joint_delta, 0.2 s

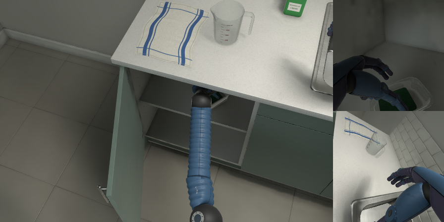R joints 137 43 -72 91 -98 101 -133, 774 -242 633, 0 0 -100, 100 0 0, 116, tips 15 -27 139, 23 111 142, 6 111 142, -11 111 137. L joints 91 12 -57 49 56 -44 51, 1141 2 96, 13 -61 -78, -98 -17 -4, 73, tips 15 2 142, 24 -86 142, 6 -86 142, -9 -31 71. Torso joints 91. Camera 307 515 1449, 51 -17 -84, -40 -91 -6

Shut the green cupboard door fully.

R499500500501500500500500 L474525532538545528492499t500501499i500499499m500500500r500500500
